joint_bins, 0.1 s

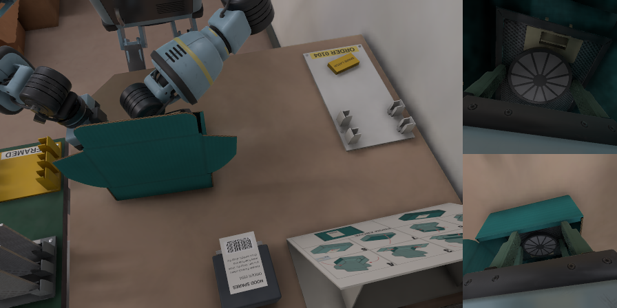R joints 114 43 -83 102 93 -79 -28, 526 -154 95, 2 27 -96, -100 7 0, 70. L joints 125 -2 -111 66 103 -73 -29, 554 -42 36, 0 0 -100, 100 -7 0, 110. Torso joints 358. Base. Camera 1015 36 799, -48 11 -87, 23 97 0

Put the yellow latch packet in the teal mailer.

128 128 128 128 128 128 128 163 135 131 133 133 130 121 129 254 128 128 128 128
